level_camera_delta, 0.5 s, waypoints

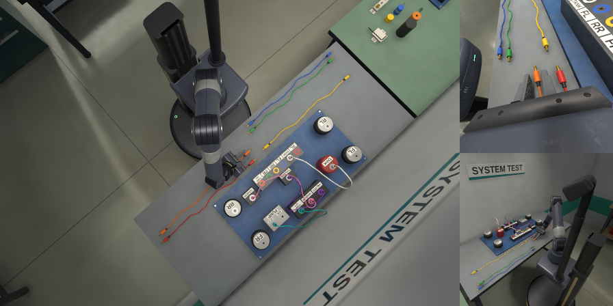R 75 1345 180, 61 57 55, 67 -1 -74, 23. Base. Camera 1370, 0 99 14, 100 0 0

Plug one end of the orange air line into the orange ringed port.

R501512503500499500500 B500500500
